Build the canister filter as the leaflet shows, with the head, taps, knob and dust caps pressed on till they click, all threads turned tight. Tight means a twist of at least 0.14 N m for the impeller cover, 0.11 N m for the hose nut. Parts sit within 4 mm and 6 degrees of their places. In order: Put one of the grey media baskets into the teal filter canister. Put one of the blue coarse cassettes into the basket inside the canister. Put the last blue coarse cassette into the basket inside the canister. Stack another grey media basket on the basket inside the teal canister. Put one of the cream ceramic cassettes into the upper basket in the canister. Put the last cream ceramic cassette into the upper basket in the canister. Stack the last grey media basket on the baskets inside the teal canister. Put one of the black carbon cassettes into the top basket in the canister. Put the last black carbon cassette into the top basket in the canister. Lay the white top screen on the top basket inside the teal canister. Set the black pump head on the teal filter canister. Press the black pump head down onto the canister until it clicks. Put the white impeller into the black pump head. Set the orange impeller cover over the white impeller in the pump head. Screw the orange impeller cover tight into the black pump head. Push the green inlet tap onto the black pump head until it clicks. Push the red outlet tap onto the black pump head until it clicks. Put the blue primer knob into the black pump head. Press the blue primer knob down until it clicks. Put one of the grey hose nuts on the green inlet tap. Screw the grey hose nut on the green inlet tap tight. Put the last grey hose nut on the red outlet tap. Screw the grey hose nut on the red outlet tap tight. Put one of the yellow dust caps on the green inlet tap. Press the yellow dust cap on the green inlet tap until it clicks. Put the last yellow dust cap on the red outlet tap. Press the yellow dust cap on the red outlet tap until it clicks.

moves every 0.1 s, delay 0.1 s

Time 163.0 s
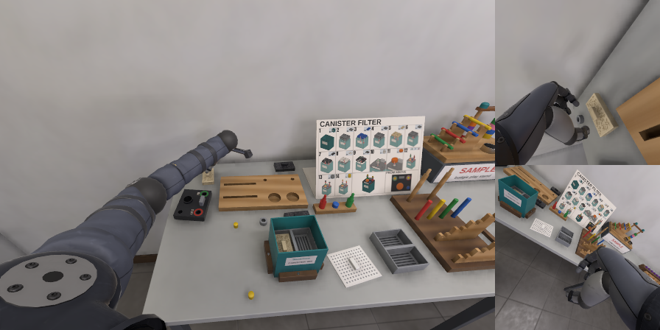C539 R624585251500600500502500600022t516521624i515573625m506543574r490540566l479539560e611544149 L459642426451587493514500401028t515483624i515424626m506456574r490459566l478461560e441594338 E533539

hold
hold
hold
L499508500
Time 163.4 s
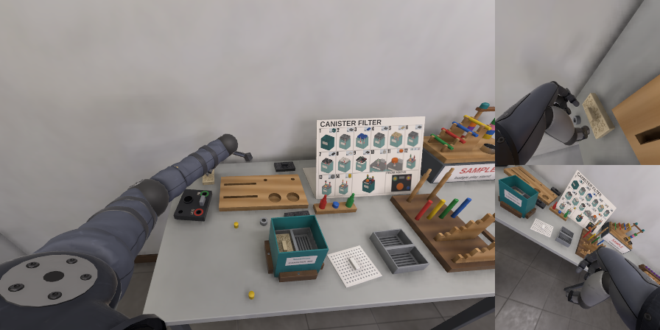C539 R624585251500600500502500600022t516521624i515573625m506543574r490540566l479539560e611544149 L459643426451587493514500401028t515483624i515424626m506456574r490459566l478461560e442594337 E533539

L498516500
L499516499
L500511500500501501500
L500505500
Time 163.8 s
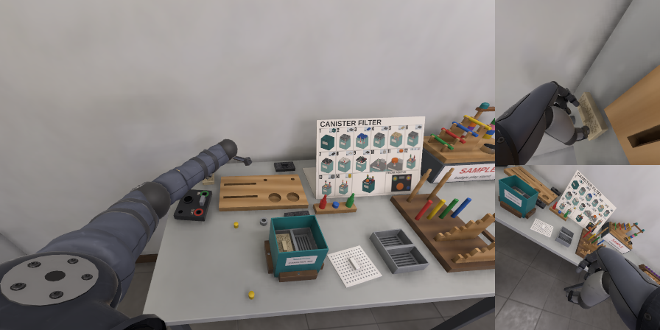C539 R624585251500600500502500600022t516521624i515573625m506543574r490540566l479539560e611544149 L458649426450586494513500401028t515483624i515424626m506456574r490459566l478461560e443596337 E533539

L500501500500500500500
hold
hold
Lt500495500i500505499
Li500506500
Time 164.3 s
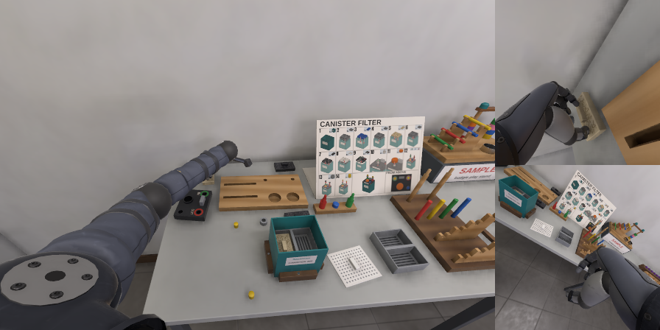C539 R624585251500600500502500600022t516521624i515573625m506543574r490540566l479539560e611544149 L458650426450586494513500401027t515482624i515424625m506456574r490459566l478461560e443596337 E533539

Lt500495500
Lt501496500i500504500
Lt500496500i500506500
Li500506500
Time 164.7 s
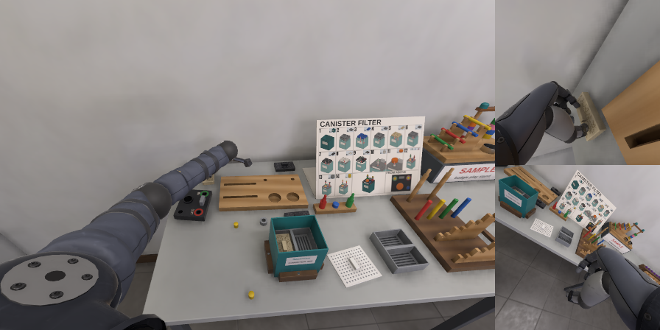C539 R624585251500600500502500600022t516521624i515573625m506543574r490540566l479539560e611544149 L458650426450586494513500401019t515477624i515430626m506456574r490459566l478461560e443596337 E533539

Lt500496500i500506500
Lt500496500i500500499
Lt501500500i500503499
Lt501496499i501508498m500500499l500500499
Lt501492498i501512498m500500497r500500497l501500497
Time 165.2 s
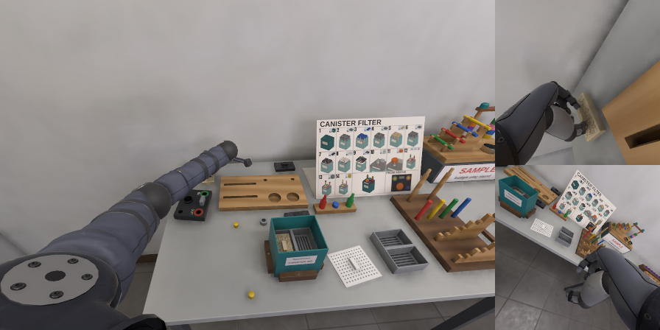C539 R624585251500600500502500600022t516521624i515573625m506543574r490540566l479539560e611544149 L458650426450586494513500401015t515475624i515433625m506456574r490459566l478461560e443596337 E533539

Lt502489497i502513497
L500499500t501490498i501510498m500500497
L500488499t501494499i501506499m500500497r500500497l501500497
L502477497500502500500t500496499i500505499m500500497
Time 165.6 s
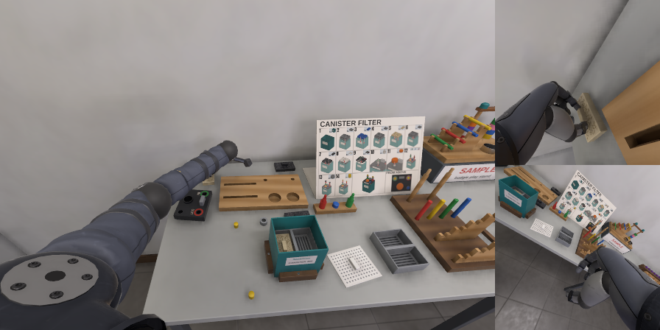C539 R624585251500600500502500600022t516521624i515573625m506543574r490540566l479539560e611544149 L458648426450586494513500401015t515475624i515434626m506456570r490460562l479461556e443596337 E533539

L510473489500511500500i501505499m500500497r500500497e475494498
L518475479500520500500t500495499i501506499m500500497r499499498l500499499
L522481472500525500500t500493499i501507498
L524487469499527500500t501492499i501508498m500500497r500499498l500499499
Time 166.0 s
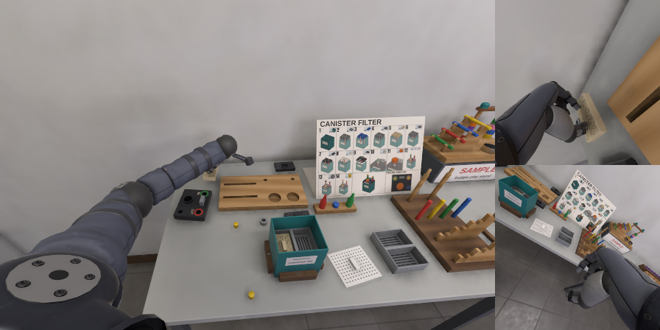C539 R624585251500600500502500600022t516521624i515573625m506543574r490540566l479539560e611544149 L465637419450586507488501401015t515475624i515434626m506456567r490459560l479460554e429594334 E533539

L525489469499528500500t501490498i501509497r500499498l500499498
L525489470499529500500t501489497i501510497m500499498r500499498
L525489470500529500500t500488497i501511497m500499498r500499498l500499498
L525489470500529500500
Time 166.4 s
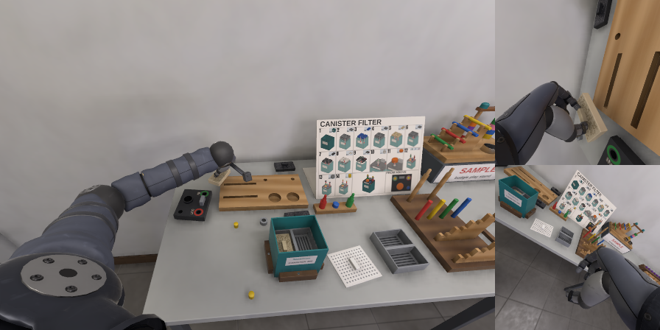C539 R624585251500600500502500600022t516521624i515573625m506543574r490540566l479539560e611544149 L476632406457586527447500415015t515475624i515435625m506455564r490458557l479459552e416591329 E533539

L525489470499529500500r500499498l500499499
L524489471499529499500i502511497
L524490471499529499500e484483496
L524489471500529500500e486483497
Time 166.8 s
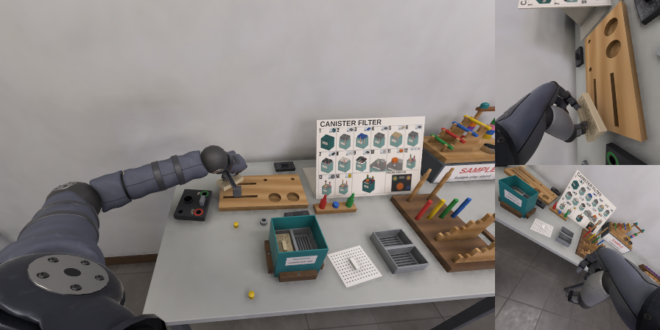C539 R624585251500600500502500600022t516521624i515573625m506543574r490540566l479539560e611544149 L488628394472586542416500445015t515475624i515435625m506455563r490457556l478458551e408585327 E533539

L524488471500529500500
L524489471499528499500
L524489472499528499500
L524489473500529499500
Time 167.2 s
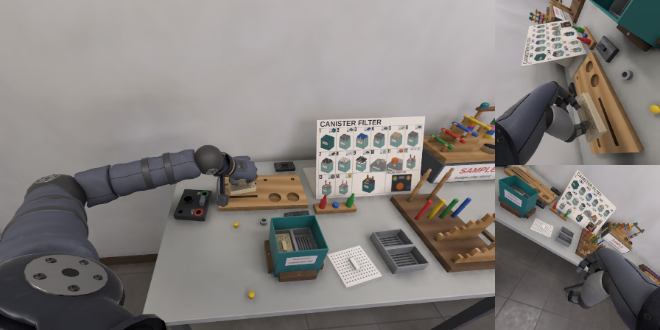C539 R624585251500600500502500600022t516521624i515573625m506543574r490540566l479539560e611544149 L499623382492586550401500485015t515475624i515435625m506455563r490457556l478458551e405579326 E533539

L524489473500529500500
L524488473499529500500
L524488473499529499500
L524489474500529499500
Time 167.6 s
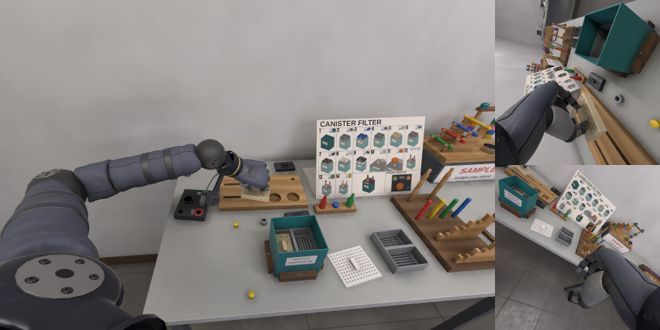C539 R624585251500600500502500600022t516521624i515573625m506543574r490540566l479539560e611544149 L510618370514586548404500528015t515475624i515435625m506455563r490457556l478458551e407578328 E533539

L525489473500529500500
L525488474500528500500
L524489474499528500500
L524489474499529500500
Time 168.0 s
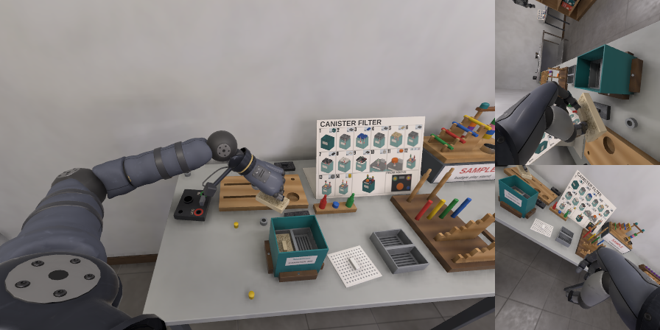C539 R624585251500600500502500600022t516521624i515573625m506543574r490540566l479539560e611544149 L521614358533586538425500566015t515475624i515435625m506455563r490457556l478458551e416582333 E533539

L524489475500529500500
L524489475500528500500
L525489474500528500500
L525490475500528500500
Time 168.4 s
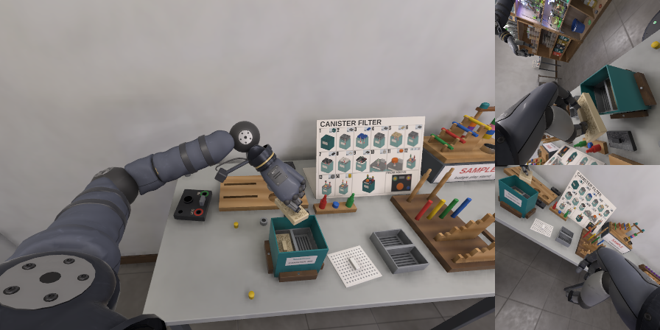C539 R624585251500600500502500600022t516521624i515573625m506543574r490540566l479539560e611544149 L533609346546586520460500592015t515475624i515435625m506455563r490457556l478458551e431586339 E533539

L522496478500525500500t502489497
L518504482500520500500e531502506
L510514489500512500500e517503502
L503519496
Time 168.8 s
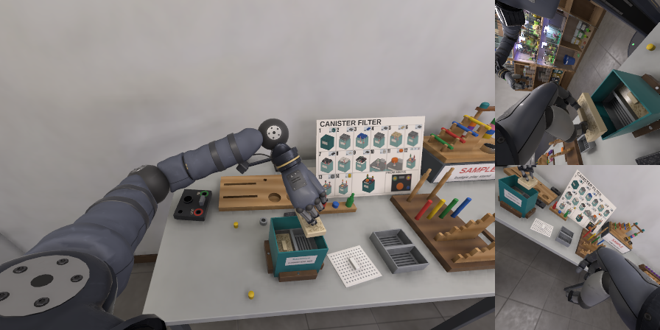C539 R624585251500600500502500600022t516521624i515573625m506543574r490540566l479539560e610544149 L541610337550586505489500599015t516475624i515435625m506455563r490457556l478458551e444587341 E533539

L499513499
L499504500500500500500
hold
L500500500
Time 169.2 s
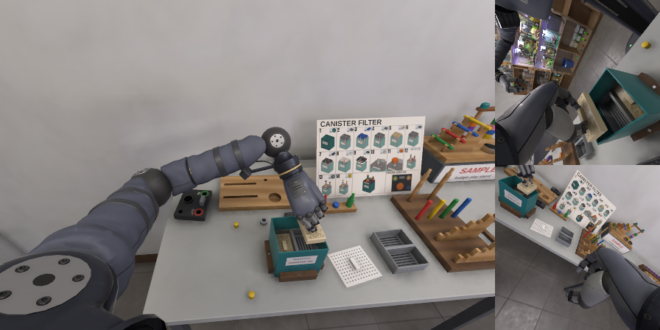C539 R624584251500600500502500600022t516521624i515573625m506543574r490540566l479539560e611544149 L541614337550586505490500599015t516475624i515435625m506455563r490457556l478458551e444588341 E533539

L500501500
L500505500500501500500
L501509500500502501500
L501509500
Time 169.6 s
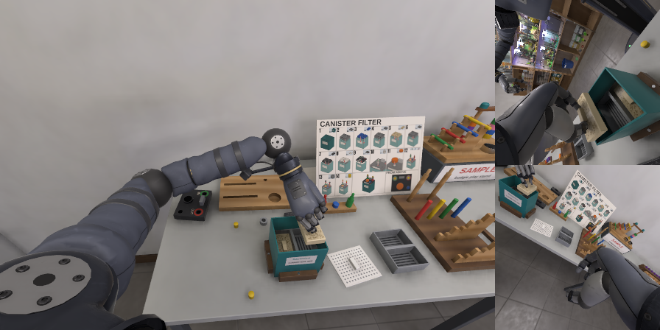C539 R624584251500600500502500600022t516521624i515573625m506543574r490540566l479539560e611544149 L541616337550587504491500600015t516475624i515435625m506455563r490457556l478458551e445589340 E533539

L500507500
L500508500
L500512500
L500523499
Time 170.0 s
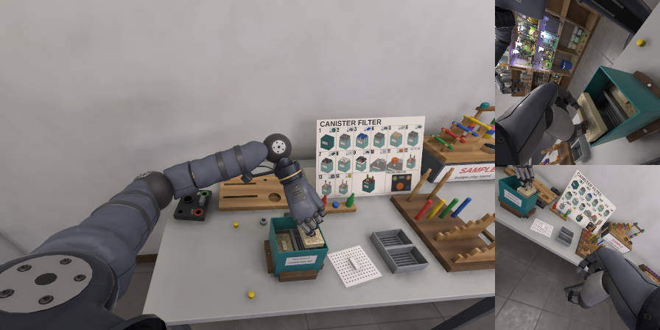C539 R624585251500600500502500600022t516521624i515573625m506543574r490540566l479539560e611544149 L541620337550587504492500600015t516475624i515435625m506455563r490457556l478458551e445591340 E533539

L499531499
L500523500
L500510500
L500507500
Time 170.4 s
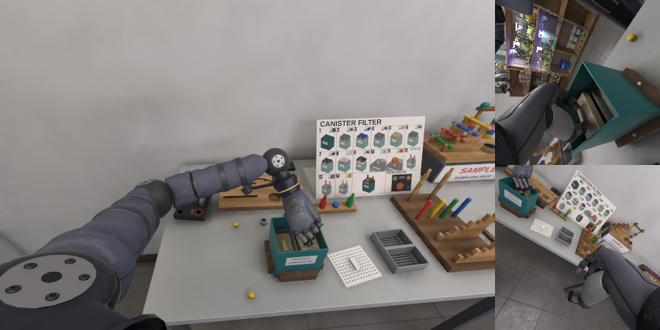C539 R624585251500600500502500600022t516521624i515573625m506543574r490540566l479539560e611544149 L541630337550587504492500600015t516475624i515435625m506455563r490457556l478458551e445595338 E533539

L499511500t499489498
L499516500
L500519500
L500515500
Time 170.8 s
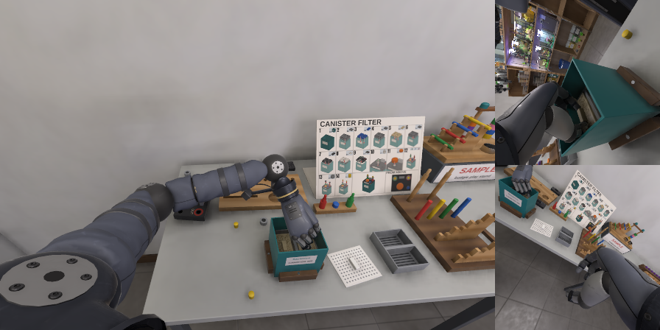C539 R624585251500600500502500600022t516521624i515573625m506543574r490540566l479539560e611544149 L541636337550587504492500600015t515475624i515435625m506455563r490457556l478458551e445597336 E533539

L500508500
hold
hold
hold
Rt499503500i500496500 L500501500t501491498i501508498
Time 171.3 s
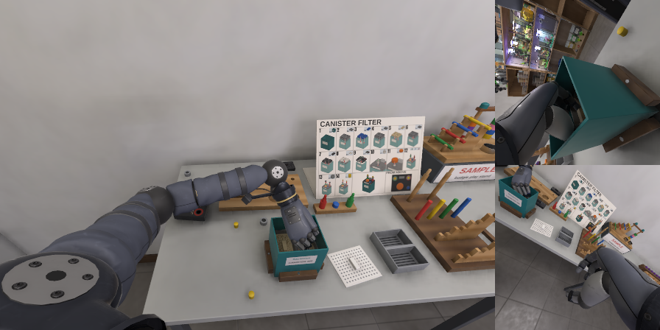C539 R624585251500600500502500600022t516521624i515573625m506543574r490540566l479539560e611544149 L541638337550587504492500600015t515475624i515435625m506455563r490457556l478458551e445598336 E533539

Rt499504500i500495500 Lt500497499i500503499
Rt500504500i500495500 L500500500t500501500i500499500
R500500502t500504500i500495500 L500498500t500502500i500498500
R498505510t500503500 L500488500t500503500i500497500
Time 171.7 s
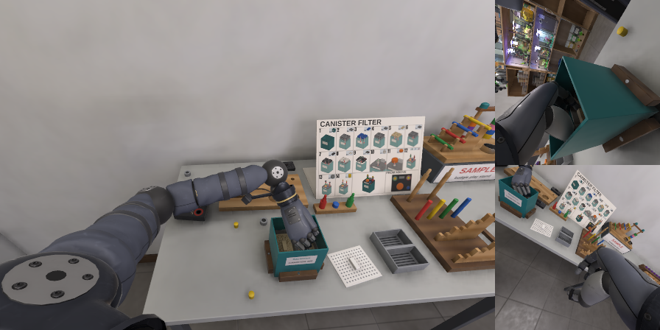C539 R624585251500600500502500600015t515525624i515568625m506543574r490540566l479539560e611544150 L541638337550587504492500600017t514477624i515433625m506455563r490457556l478458551e445598336 E533539

R497512521500499500500t500501500 L500474500t500504500i500496500e499488506
R496518532500498500500t501505499i501493498m500500499r500500499l500501499 L501461500t500502500i500495500m500501502r500501502l500501501e500483509
R495522539500498500500t500501500i500498500m500500501r500500501l500501500 L499454501500499500500m500501506r500502504l501502503e498482509
R495523543500498500500t500504499i500495499m500500499r500500499l500500499 L491455502499493502500l501502506e489482507
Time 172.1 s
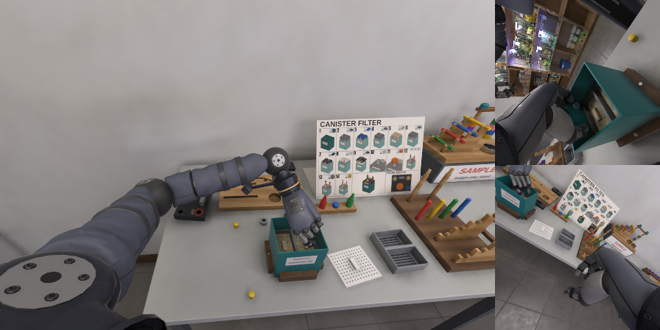C539 R622592264500600500500500600009t515529624i516562625m506543573r490540565l479539559e621553161 L541623337550587505491500600022t514479624i515428625m506456565r490458558l478459552e444592339 E533539

R494523544500498500500t499499501i499503501m500500501r500500501l500500501 L481460503499486504500m500500506r500501506l500500504e478481504
R493523544500498499500t500499501 L472470504498479506500t501500500m500500506l500501503
R492523544501498499500 L466479505497474507500r500500504l500500502
R493524545501498500500 L463484506497471507500m500500502
